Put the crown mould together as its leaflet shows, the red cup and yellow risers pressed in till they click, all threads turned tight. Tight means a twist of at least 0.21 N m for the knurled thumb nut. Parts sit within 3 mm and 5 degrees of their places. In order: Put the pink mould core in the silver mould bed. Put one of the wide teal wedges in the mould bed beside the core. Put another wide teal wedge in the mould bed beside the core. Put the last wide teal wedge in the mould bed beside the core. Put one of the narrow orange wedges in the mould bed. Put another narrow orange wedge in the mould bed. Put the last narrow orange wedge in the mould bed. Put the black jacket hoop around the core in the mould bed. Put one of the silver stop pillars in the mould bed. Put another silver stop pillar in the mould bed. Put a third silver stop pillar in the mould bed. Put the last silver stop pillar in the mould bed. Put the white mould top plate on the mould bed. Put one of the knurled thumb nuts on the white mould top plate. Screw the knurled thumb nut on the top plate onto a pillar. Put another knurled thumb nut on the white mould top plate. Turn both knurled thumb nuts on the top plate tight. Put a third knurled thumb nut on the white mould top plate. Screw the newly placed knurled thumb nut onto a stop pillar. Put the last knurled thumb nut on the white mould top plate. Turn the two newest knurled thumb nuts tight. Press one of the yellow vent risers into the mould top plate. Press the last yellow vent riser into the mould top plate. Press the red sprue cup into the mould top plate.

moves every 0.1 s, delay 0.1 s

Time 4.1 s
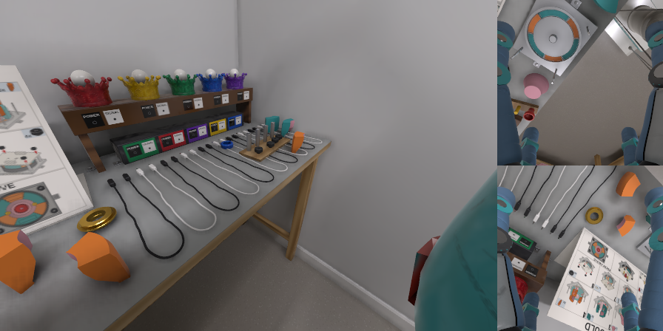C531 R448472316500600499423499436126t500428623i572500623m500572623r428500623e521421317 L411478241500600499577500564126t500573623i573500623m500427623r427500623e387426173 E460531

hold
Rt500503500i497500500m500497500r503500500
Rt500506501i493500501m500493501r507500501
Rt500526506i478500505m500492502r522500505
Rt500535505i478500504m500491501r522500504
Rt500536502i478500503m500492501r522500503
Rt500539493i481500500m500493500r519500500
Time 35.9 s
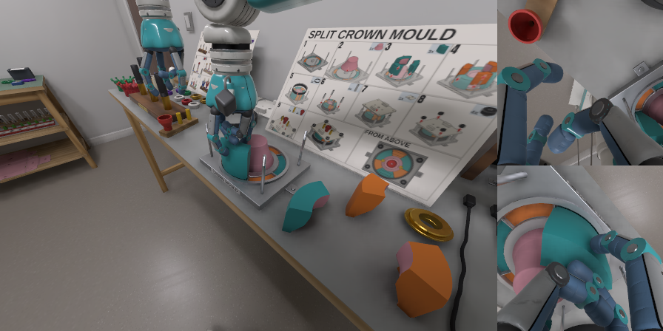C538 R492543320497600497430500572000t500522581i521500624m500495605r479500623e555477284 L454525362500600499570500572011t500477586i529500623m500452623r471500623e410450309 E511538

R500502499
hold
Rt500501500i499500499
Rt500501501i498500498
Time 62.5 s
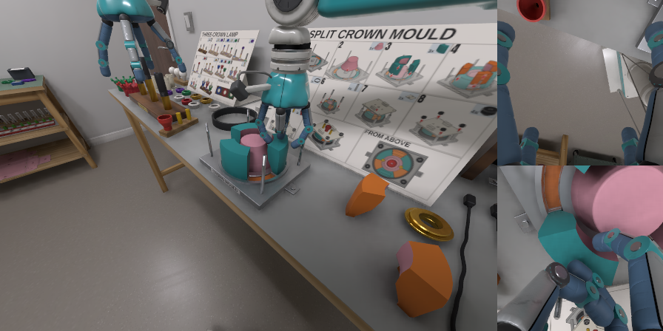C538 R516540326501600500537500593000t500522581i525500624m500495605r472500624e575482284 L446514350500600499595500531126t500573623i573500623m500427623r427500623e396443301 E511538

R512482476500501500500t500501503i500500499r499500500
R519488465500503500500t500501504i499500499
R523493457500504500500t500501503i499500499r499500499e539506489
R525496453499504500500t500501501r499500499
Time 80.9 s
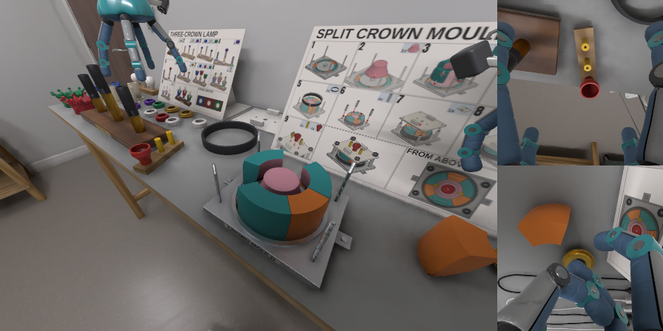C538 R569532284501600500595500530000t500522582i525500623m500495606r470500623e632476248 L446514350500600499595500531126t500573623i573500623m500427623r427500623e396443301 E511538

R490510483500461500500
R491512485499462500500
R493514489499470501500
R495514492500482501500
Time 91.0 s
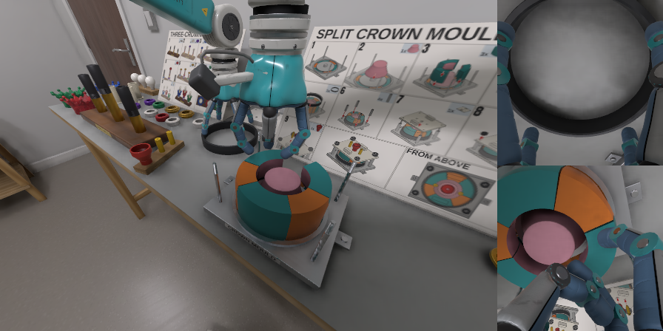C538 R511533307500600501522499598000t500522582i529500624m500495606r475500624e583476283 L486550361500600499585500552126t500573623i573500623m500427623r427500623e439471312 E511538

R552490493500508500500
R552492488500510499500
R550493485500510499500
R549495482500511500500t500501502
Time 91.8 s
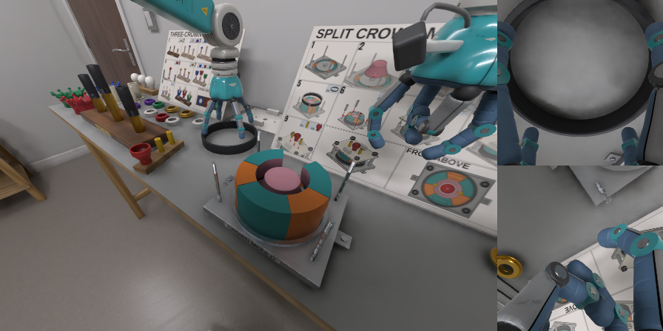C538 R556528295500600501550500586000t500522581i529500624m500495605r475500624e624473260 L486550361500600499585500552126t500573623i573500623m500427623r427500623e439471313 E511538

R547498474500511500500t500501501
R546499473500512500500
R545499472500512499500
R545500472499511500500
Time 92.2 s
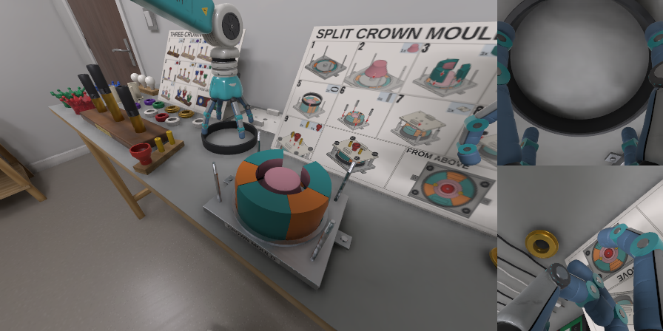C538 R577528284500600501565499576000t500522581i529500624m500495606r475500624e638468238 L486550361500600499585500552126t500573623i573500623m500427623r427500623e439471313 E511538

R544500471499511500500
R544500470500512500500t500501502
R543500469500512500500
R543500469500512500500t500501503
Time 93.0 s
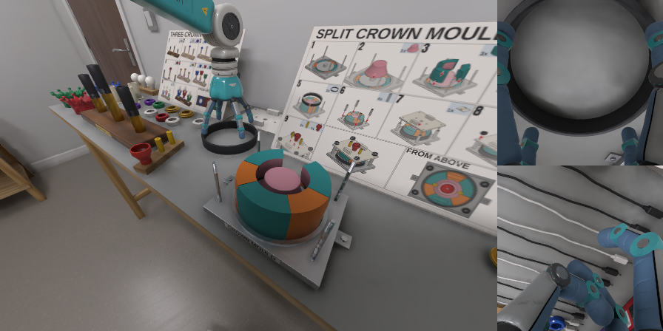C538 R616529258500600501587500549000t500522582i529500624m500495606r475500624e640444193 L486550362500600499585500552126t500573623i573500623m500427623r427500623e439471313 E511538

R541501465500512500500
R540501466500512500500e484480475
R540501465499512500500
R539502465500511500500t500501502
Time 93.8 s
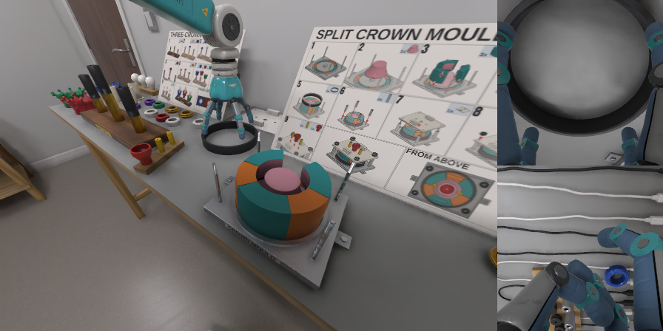C538 R652532227499600501599500514000t500522581i529500624m500495605r475500624e627430176 L486550362500600499585500552126t500573623i573500623m500427623r427500623e439471313 E511538

R536502461499511499500t500501501
R534502460500511500500
R533502458500512500500
R532503457500512500500
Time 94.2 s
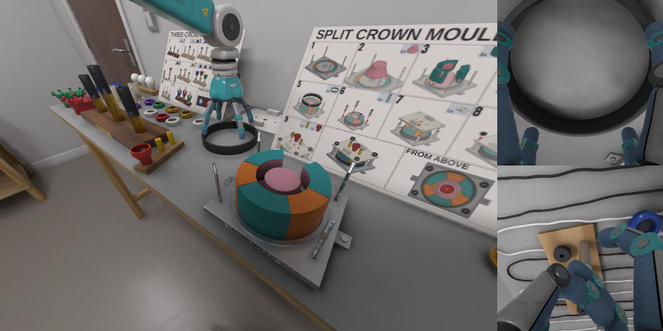C538 R668533209500600501600500497000t500522581i529500624m500495606r475500624e626430174 L486550362500600499585500552126t500573623i573500623m500427623r427500623e439471313 E511538

R530504456500511500500
R527504455500509500500t500501502
R523504453500508500500e503512494
R518505451499507500500t500501503
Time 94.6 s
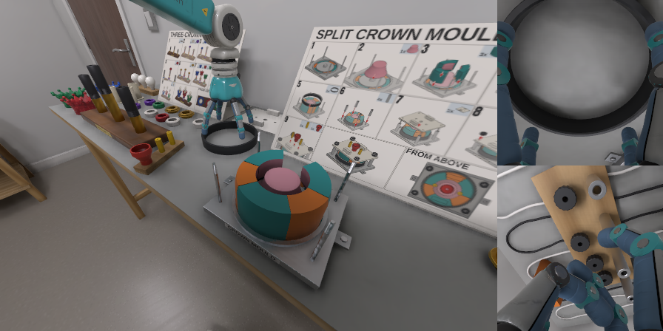C538 R680535190500600501598500481000t500522581i529500624m500495605r475500624e628435172 L486550362500600499585500552126t500573623i573500623m500427623r427500623e439471313 E511538

R509506451499505500500t500501504
R501507454
R495506465500501499500t500501501
R492504477
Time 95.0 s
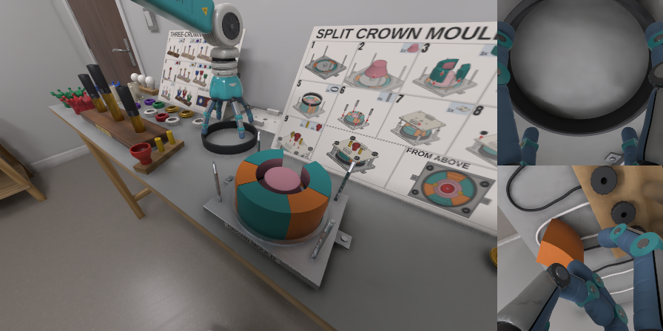C538 R684538169500600500597500475000t500522582i529500624m500495606r475500624e628438169 L486550362500600499585500552126t500573623i573500623m500427623r427500623e439471313 E511538

R494502489
R498500497
hold
Rt500501502
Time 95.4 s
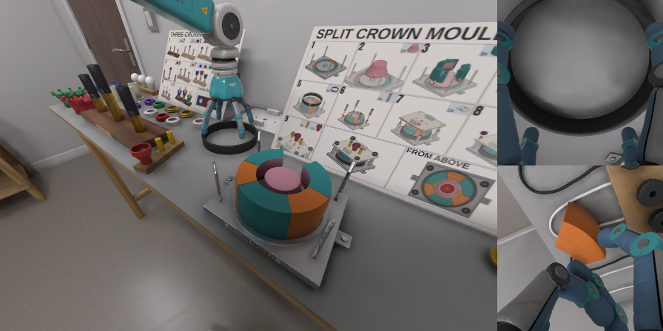C538 R682539165501600500597499475000t500522581i529500624m500495605r475500624e627438168 L486550362500600499585500552126t500573623i573500623m500427623r427500623e439471313 E511538

R499500499
R499506499t500501503
R500512500t500501504
R500515501
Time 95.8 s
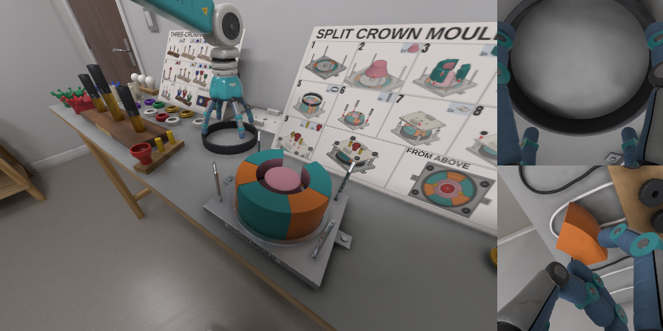C538 R682542165500600500597500475000t500522581i529500624m500495605r475500624e628439169 L486550362500600499585500552126t500573623i573500623m500427623r427500623e439471313 E511538

R500514500t500501501
R500507499
R500501499
hold
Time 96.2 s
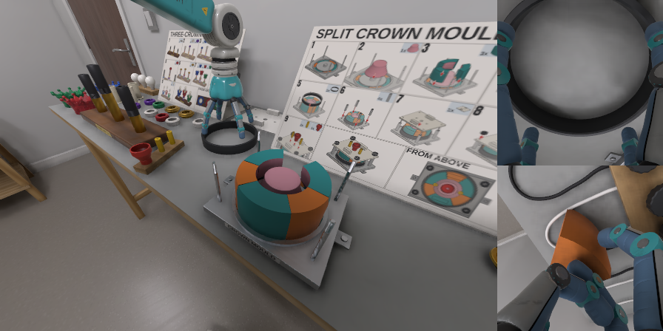C538 R682546165501600500597499475000t500522581i529500624m500495606r475500624e630442170 L486550361500600499585500552126t500573623i573500623m500427623r427500623e439471313 E511538

R499499500500500501500
Rt500501502
hold
Rt500501503i494500500r505500499
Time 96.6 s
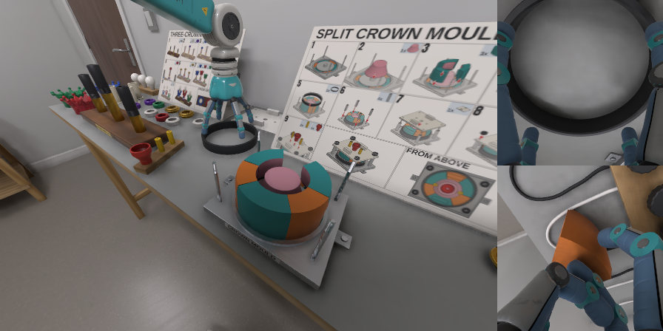C538 R682546165500600500597500475000t500522581i529500624m500495605r475500624e630442170 L486550362500600499585500552126t500573623i573500623m500427623r427500623e439471313 E511538

Rt500501504
Ri494500500
Rt500501501i494500499r502500500
hold
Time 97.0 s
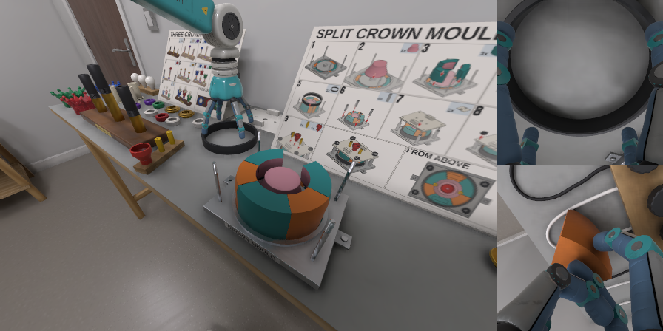C538 R682546165500600500597500475000t500522581i523500624m500495606r479500623e630442170 L486550362500600499585500552126t500573623i573500623m500427623r427500623e439471313 E511538

hold
Ri495500499r503500500
Ri493500499r504500500
Rt500501502r506500499
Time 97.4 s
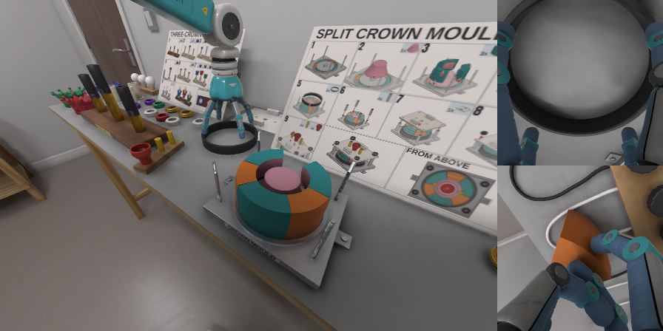C538 R682546165500600500597500475000t500522581i521500624m500495605r479500624e630442170 L486550362500600499585500552126t500573623i573500623m500427623r427500623e439471313 E511538

Ri493500498r507500497
Rt500501503i493500497
Rt500501504
hold
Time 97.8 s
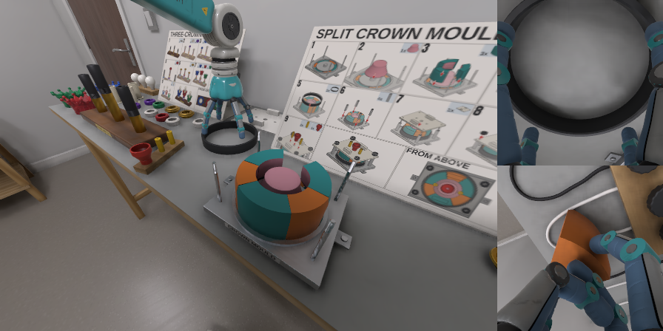C538 R682546165500600500597500475000t500522581i520500624m500495605r479500624e630442170 L486550362500600499585500552126t500573623i573500623m500427623r427500623e439471313 E511538

R500498500
R502491503
R504482507
R503473518500501500500
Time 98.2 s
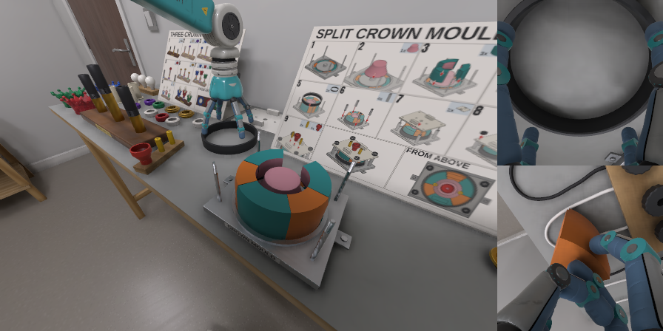C538 R683543167500600500597500475000t500522582i520500624m500495606r479500624e629440170 L486550362500600499585500552126t500573623i573500623m500427623r427500623e439471313 E511538

R501467529
R493468537500501500500
R485472543
R478478545500502499500
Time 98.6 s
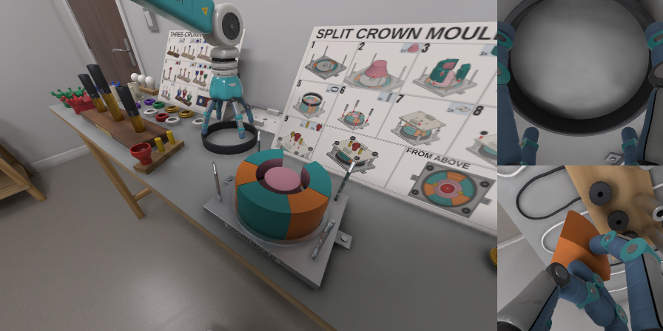C538 R680530182500600500596500473000t500522581i520500624m500495606r479500624e624430171 L486550362500600499585500552126t500573623i573500623m500427623r427500623e439471313 E511538

R474483545500503499500
R471486545501503500500
R469489544501503500500e493489503
R467491543501503500500
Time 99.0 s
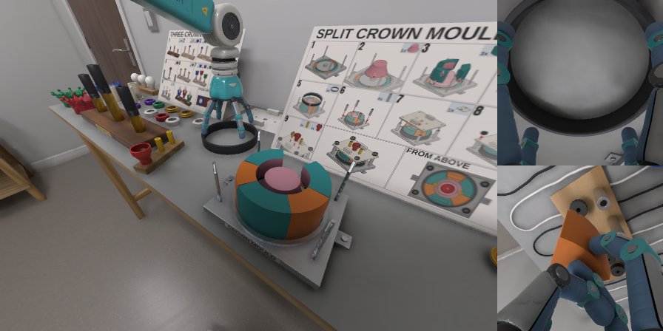C538 R667524202500600500595499469000t500522582i520500624m500495606r479500624e620423173 L486550362500600499585500552126t500573623i573500623m500427623r427500623e439471313 E511538

R466493542501503500500
R465494541500503500500
R464495541500503501500
R463496540500503501500
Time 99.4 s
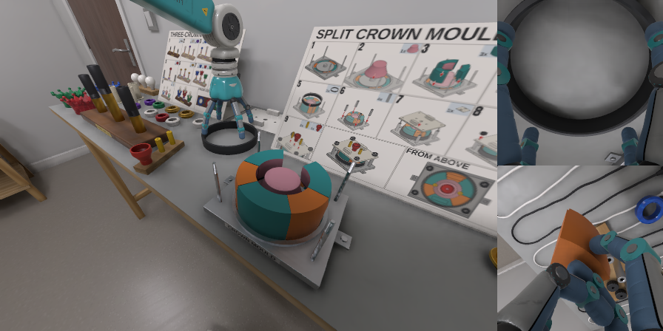C538 R651522221500600500594500465000t500522581i520500624m500495606r479500624e619420177 L486550361500600499585500552126t500573623i573500623m500427623r427500623e439471313 E511538

R463496539500503500500
R463497538501503500500
R462498538501504500500
R461498538500504500500
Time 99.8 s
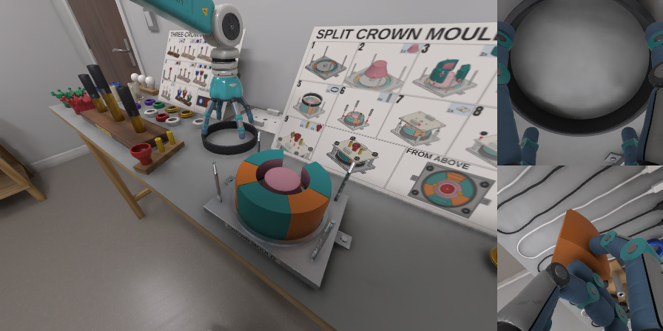C538 R635521238500600500592500461000t500522582i520500624m500495606r479500624e624421183 L486550361500600499585500552126t500573623i573500623m500427623r427500623e439471313 E511538

R461498538500503500500
R461498538501503500500
R460499537501503500500
R460499537501503500500
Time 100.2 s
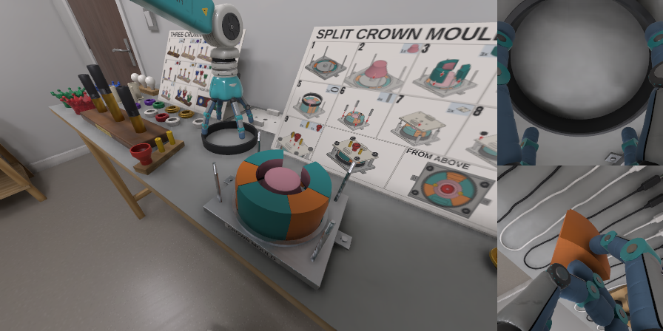C538 R617521255500600499590500457000t500522582i520500624m500495606r479500624e636437192 L486550362500600499585500552126t500573623i573500623m500427623r427500623e439471313 E511538

R461499537501504500500e531584541
R460499537501504500500e517576554
R457499537500503500500e504562563
R456499535500503500500
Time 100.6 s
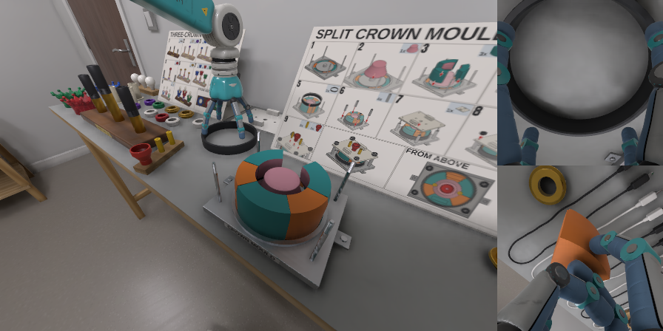C538 R599521272500600500588500453000t500522581i520500624m500495606r479500624e644470215 L486550362500600499585500552126t500573623i573500623m500427623r427500623e439471313 E511538

R456500533500503500500
R456500533501503500500e479520560
R456500533501503500500e475509556
R456500532500503500500e473500552
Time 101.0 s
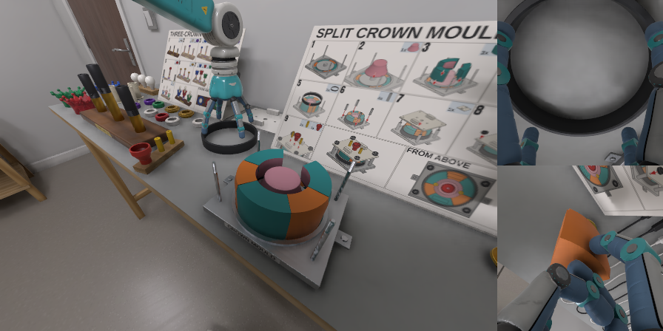C538 R580521287500600500586500449000t500522582i520500624m500495606r479500624e635480242 L486550362500600499585500552126t500573623i573500623m500427623r427500623e439471313 E511538

R456500530500503501500e470497548
R455500530501503501500e468501543
R454500530501503500500
R453500528500503500500e460498539
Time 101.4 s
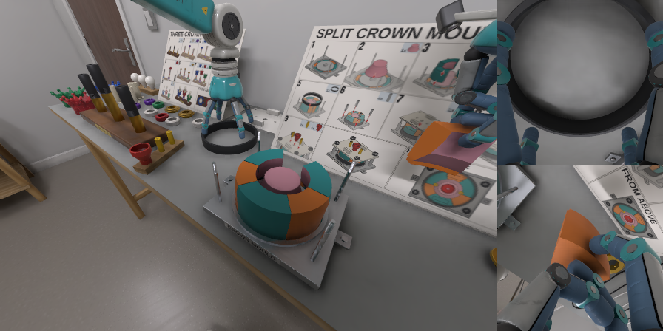C538 R560522301500600499583499445000t500522581i520500624m500495606r479500624e620480262 L486550361500600499585500552126t500573623i573500623m500427623r427500623e439471313 E511538

R453501526e459491535
R452501524501502500500e458495530
R450501521e455498527
R450502514501501501500e456501522
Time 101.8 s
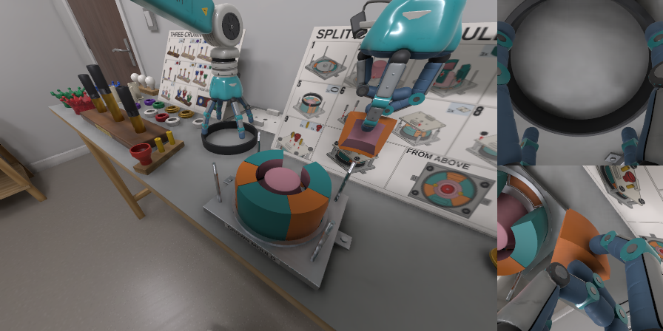C538 R538523311501600499582499442000t500522582i520500624m500495606r479500624e601478276 L486550361500600499585500552126t500573623i573500623m500427623r427500623e439471313 E511538

R452502507501501501500
R463502498
R477501492
R489500493
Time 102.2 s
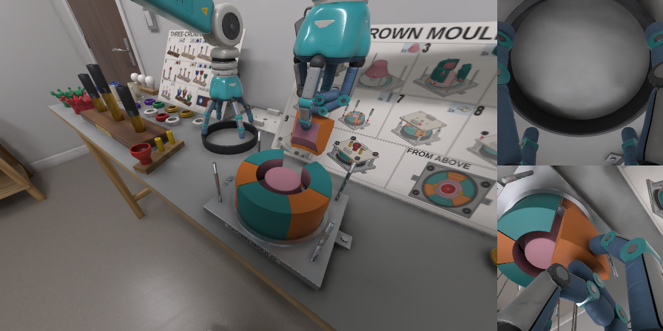C538 R522525312500600500581500441000t500522582i520500624m500495606r479500624e588478282 L486550361500600499585500552126t500573623i573500623m500427623r427500623e439471313 E511538

hold
hold
hold
hold
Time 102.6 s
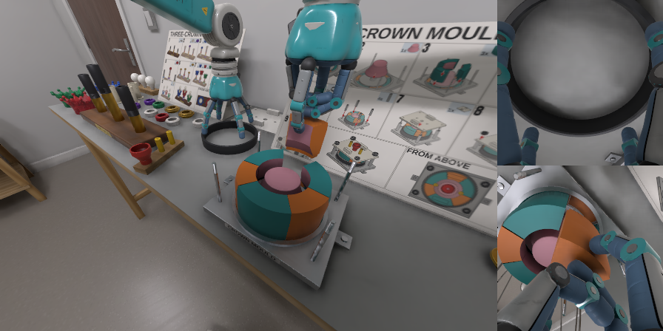C538 R521525311500600500581500441000t500522581i520500624m500495606r479500624e587479282 L486550361500600499585500552126t500573623i573500623m500427623r427500623e439471313 E511538

hold
R500499498
hold
hold
hold
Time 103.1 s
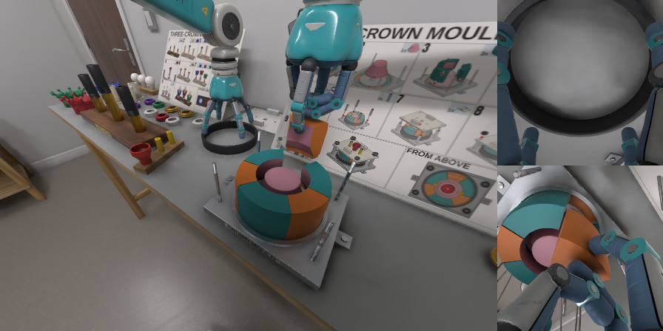C538 R521525311500600500581500442000t500522582i520500624m500495606r479500624e587479282 L486550361500600499585500552126t500573623i573500623m500427623r427500623e439471313 E511538

Lt500502499i502500499m500498499r498500499
Lt500511495i511500495m500489495r489500495
Lt500523486i523500486m500477486r477500486
R500498499 Lt500528479i528500479m500472479r472500479
Lt500522481i523500480m500477480r477500480
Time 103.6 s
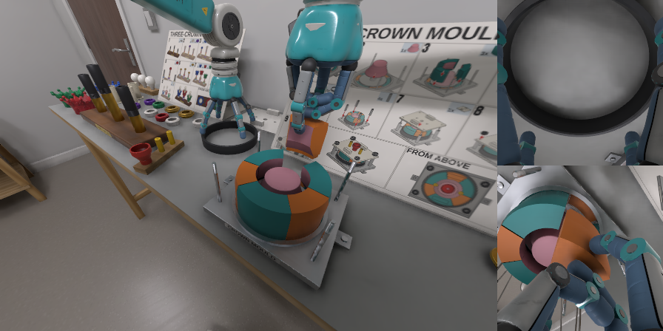C538 R521525311500600500581500441000t500522581i520500624m500495606r479500624e587479282 L486550361500600499585500552126t500588615i587500616m500413616r413500616e439471313 E511538

hold
hold
hold
hold
R501498501500501501500 L500507497t500495504i496500504m500503503r505500505
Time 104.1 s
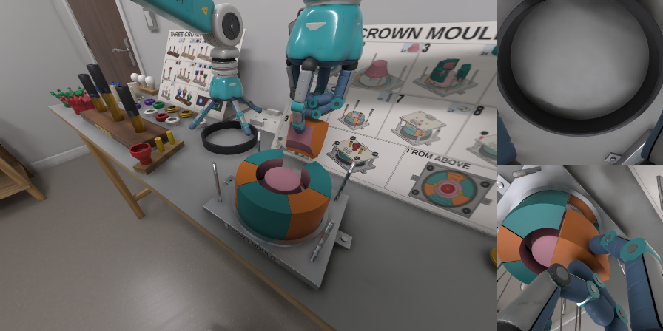C538 R521525311500600500581500442000t500522582i520500624m500495606r479500624e587479282 L486550361500600499585500552126t500604600i604500601m500397601r396500600e439471313 E511538

R501499502 L500517496
R501500501500501501500 L500521497t500497502r503500503
R500502500 L500517498t500504496i501500499m500499499
R500507499 L500510499t500507493r496500496
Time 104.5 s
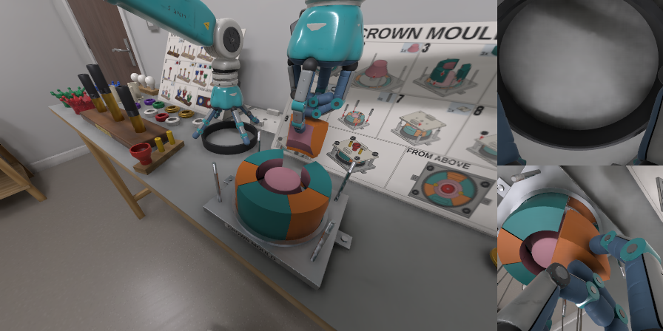C538 R522525312499600500580501440000t500522581i520500624m500495606r479500624e588479281 L486557361500600499585500552126t500594610i597500608m500402607r403500608e440476312 E511538

R499512498 Lm500493492r492500491
R499517498 Lt500499499i501500498m500494493r493500492
R500520499
R500520499
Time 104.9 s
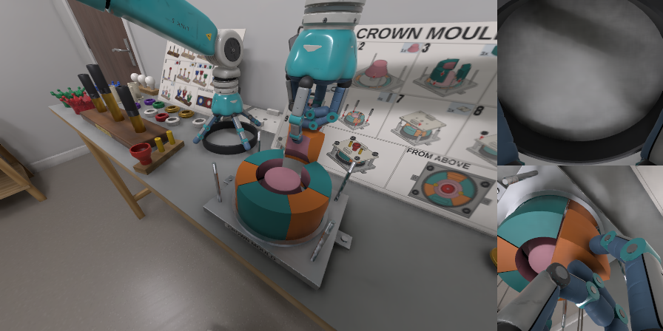C538 R521532312499600500580501440000t500522582i520500624m500495606r479500624e588483281 L486559361500600499585500552126t500599605i599500606m500399604r399500603e441477312 E511538

R499518499 Li503500497
R499514497 Lt500500501i507500492m500498497r498500497
R499508497 Lt500497503i502500498m500502502r502500502
R499505498 Lt500495504i499500501m500504504r504500504
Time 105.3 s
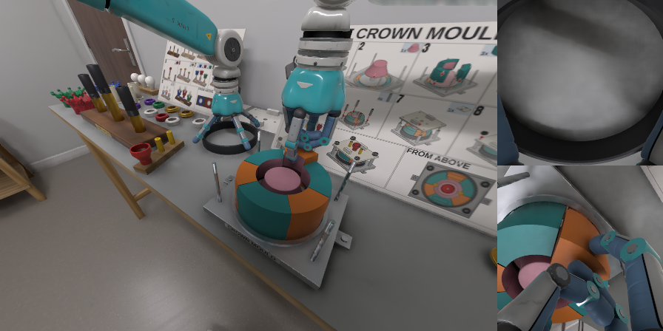C538 R521540312499600500580501440000t500522582i520500624m500495606r479500624e588487280 L486559361500600499585500552126t500597606i599500605m500399603r399500604e441477312 E511538

R499504499 Lt500501499i503500498m500498498r498500498
R500503499 Lt500503497i501500499m500498498r498500498
R500502499 Li500500499r497500497
Lm500501500r501500500
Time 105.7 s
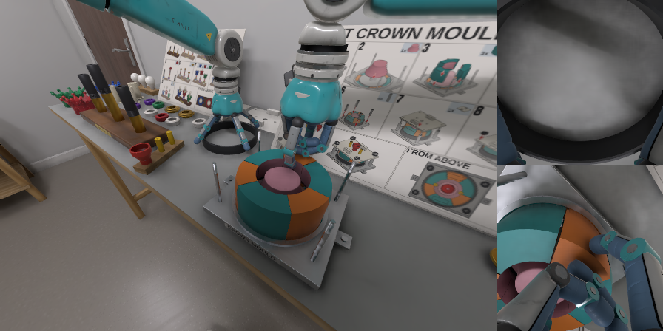C538 R521542311498600500580501440000t500522581i520500624m500495606r479500624e587488280 L486559361500600499585500552126t500597607i600500605m500400605r400500605e441477312 E511538

Lt500496503i494500505m500503503r503500503
Lt500501500i501500499m500501500r501500500
Lt500501499m500500499r500500499
Rt500501500i505500499r496500500 Lm500500499r500500499
Rr495500500
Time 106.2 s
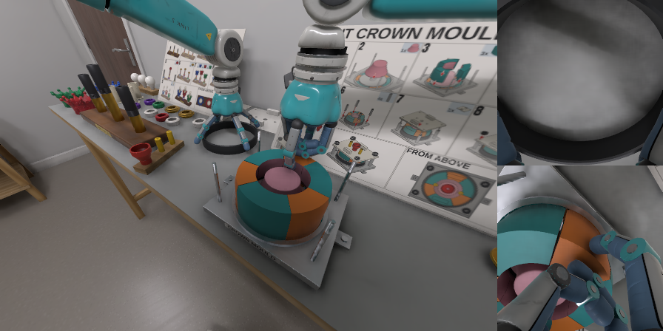C538 R521543311499600500580501440000t500522582i520500624m500495606r479500624e587488280 L486559361500600499585500552126t500597606i597500607m500404608r404500608e441477312 E511538

Rt500501501r495500499
Rt500501502i507500500r495500499 Lm500496497r496500497
Ri505500501r494500500
Rt500501503r495500502
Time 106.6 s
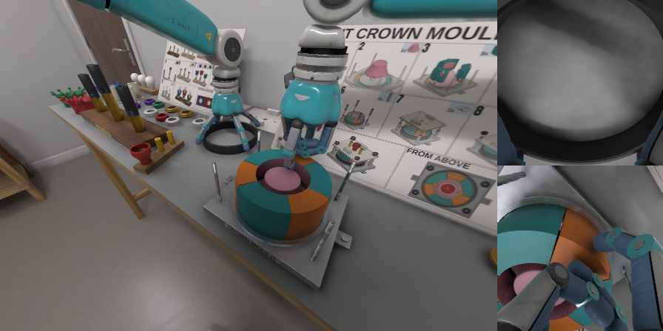C538 R521542311499600500580501440000t500522581i527500623m500495605r475500622e587488280 L486559361500600499585500552126t500597606i597500607m500403608r403500608e441477312 E511538

Rt500501504i501500501r498500502
Rt500501503r502500501
Rt500501501r504500501
Rr505500501
Rr503500501
